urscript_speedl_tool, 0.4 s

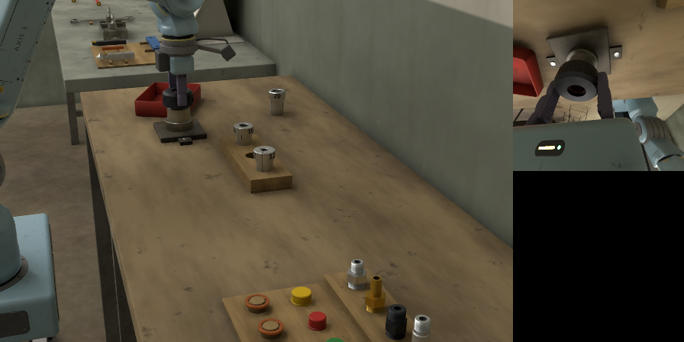R -145 410 1372, 0 100 0, 34 -1 -94, 57. Camera 489, 0 38 93, 100 1 0

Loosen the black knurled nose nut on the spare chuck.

speedl(in_tool([0.001, 0.001, 0.000, -0.01, -0.01, -0.03]), a=5)
rq_move(87)
